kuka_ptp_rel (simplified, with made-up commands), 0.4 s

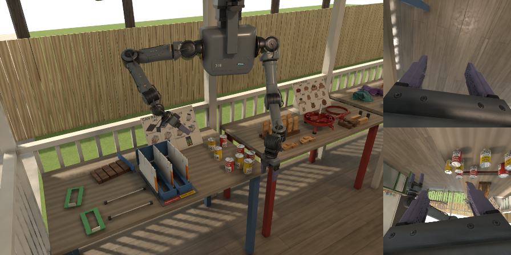R joints 22 89 -60 117 -35 26 4, 301 -301 1131, 4 73 -68, -93 -22 -28, 74. L joints 22 1 -15 60 -32 -78 -19, 516 128 928, 1 0 -100, 91 41 0, 74. Torso joints 690. Base. Camera 1746 -396 1872, -89 8 -44, 11 99 -4

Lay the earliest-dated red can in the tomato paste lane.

R: PTP_REL {A1 -0.41, A2 -1.00, A3 -0.33, A4 -0.70, A5 1.05, A6 0.48, A7 0.10}
L: PTP_REL {A1 -11.75, A2 0.49, A3 -7.90, A4 16.02, A5 -7.28, A6 -4.27, A7 -1.26}
